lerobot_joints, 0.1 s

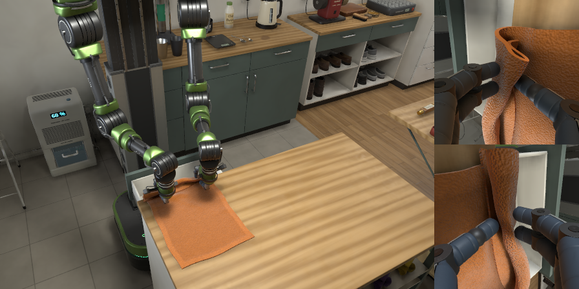R joints -17 10 86 0 -95 -162, 422 -89 841, -63 0 -78, -78 1 63, 15, tips 0 -17 145, 12 15 146, -12 15 146. L joints -17 10 86 0 -95 -163, 425 89 841, -63 0 -78, 78 0 -63, 15, tips 0 17 145, 12 -15 147, -12 -15 147. Torso joints 683. Base. Camera 1425 -376 1901, -69 37 -62, 46 89 2
{"right_j1.pos": -17.3, "right_j2.pos": 9.8, "right_j3.pos": 86.3, "right_j4.pos": -0.5, "right_j5.pos": -95.1, "right_j6.pos": -162.4, "right_grip.pos": 12, "right_thumb_x.pos": 0.0, "right_thumb_y.pos": -17.2, "right_thumb_z.pos": 145.2, "right_index_x.pos": 11.5, "right_index_y.pos": 15.2, "right_index_z.pos": 146.3, "right_middle_x.pos": -11.5, "right_middle_y.pos": 15.1, "right_middle_z.pos": 146.3, "left_j1.pos": -17.2, "left_j2.pos": 10.2, "left_j3.pos": 85.8, "left_j4.pos": -0.4, "left_j5.pos": -94.7, "left_j6.pos": -163.2, "left_grip.pos": 12, "left_thumb_x.pos": 0.0, "left_thumb_y.pos": 16.8, "left_thumb_z.pos": 145.5, "left_index_x.pos": 11.5, "left_index_y.pos": -15.4, "left_index_z.pos": 146.9, "left_middle_x.pos": -11.5, "left_middle_y.pos": -15.2, "left_middle_z.pos": 146.7, "t1.pos": 682.7, "forward.pos": 0.0, "left.pos": 0.0, "turn_left.pos": 0.0}

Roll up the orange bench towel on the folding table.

{"right_j1.pos": -18.5, "right_j2.pos": 5.5, "right_j3.pos": 93.4, "right_j4.pos": -3.2, "right_j5.pos": -89.9, "right_j6.pos": -161.4, "right_grip.pos": 16, "right_thumb_x.pos": 0.0, "right_thumb_y.pos": -18.2, "right_thumb_z.pos": 145.2, "right_index_x.pos": 11.5, "right_index_y.pos": 18.2, "right_index_z.pos": 146.3, "right_middle_x.pos": -11.5, "right_middle_y.pos": 18.2, "right_middle_z.pos": 146.2, "left_j1.pos": -18.3, "left_j2.pos": 5.9, "left_j3.pos": 93.0, "left_j4.pos": -3.0, "left_j5.pos": -89.6, "left_j6.pos": -162.2, "left_grip.pos": 15, "left_thumb_x.pos": 0.0, "left_thumb_y.pos": 19.4, "left_thumb_z.pos": 145.2, "left_index_x.pos": 11.5, "left_index_y.pos": -17.9, "left_index_z.pos": 146.8, "left_middle_x.pos": -11.5, "left_middle_y.pos": -18.0, "left_middle_z.pos": 146.5, "t1.pos": 682.7, "forward.pos": 0.1, "left.pos": 0.0, "turn_left.pos": 0.0}
